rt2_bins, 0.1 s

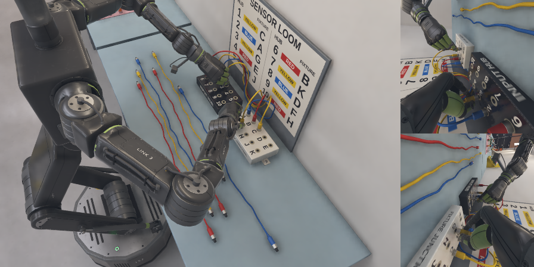R 514 -194 68, 75 -1 -66, 0 100 -2, 1, tips 18 35 124, 16 58 125, 7 45 63, -10 43 56, -22 41 51. L 565 17 69, 74 1 -67, 0 100 2, 2, tips 18 -34 124, 16 -57 125, 7 -45 63, -10 -43 56, -22 -41 51. Base. Camera 95 -758 896, 26 55 -79, 91 -42 0

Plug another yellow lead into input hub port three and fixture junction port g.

0 128 127 126 128 128 128 255 128 128 128 128 128 128 128 128 128 128 128 128 128 128 128 128 129 126 128 128 128 255 128 128 128 128 128 128 128 128 128 128 128 128 128 128 128 128 128 128
